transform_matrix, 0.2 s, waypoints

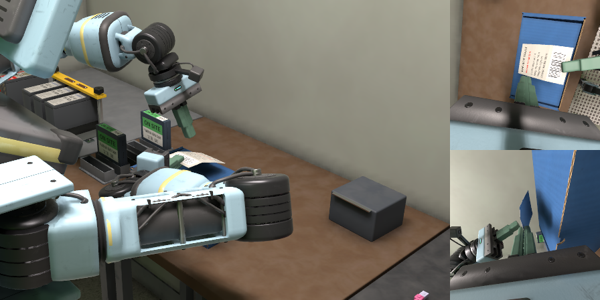R 510 14 147, 91 41 -3, -3 -2 -100, 0. L 582 65 179, 25 -23 -94, -97 -3 -25, 0. Base. Camera -198 -926 733, 60 67 -43, 75 -66 2
right matrix: 0.406 -0.030 0.914 0.510 -0.914 -0.018 0.405 0.014 0.004 -0.999 -0.035 0.147; gripper: 0.000
left matrix: -0.032 -0.968 0.248 0.582 -0.972 -0.028 -0.233 0.065 0.233 -0.248 -0.940 0.179; gripper: 0.000
base: 0.000 0.000 0.000

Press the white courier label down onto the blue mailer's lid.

right matrix: 0.405 -0.072 0.911 0.510 -0.914 -0.021 0.405 0.014 -0.010 -0.997 -0.074 0.140
left matrix: -0.019 -0.968 0.251 0.587 -0.972 -0.040 -0.230 0.055 0.233 -0.248 -0.940 0.170
